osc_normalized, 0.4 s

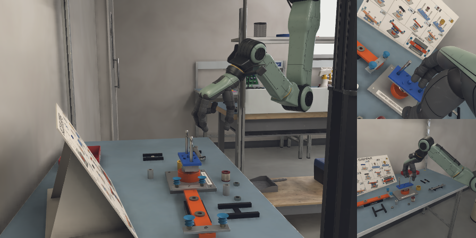R 407 290 184, 1 -1 -100, 95 31 1, 52, tips 20 19 149, 31 91 150, 8 89 150, -14 48 80. Base. Camera 426 1383 389, 9 -98 -17, -100 -9 -1

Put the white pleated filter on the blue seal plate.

[-0.204, -0.058, -0.438, 0.032, 0.007, -0.117, 0.26, 0.000, 0.002, -0.006, -0.001, 0.002, 0.000, 0.000, 0.001, 0.000, 0.000, 0.000, 0.000, 0.000, 0.000, 0.000]
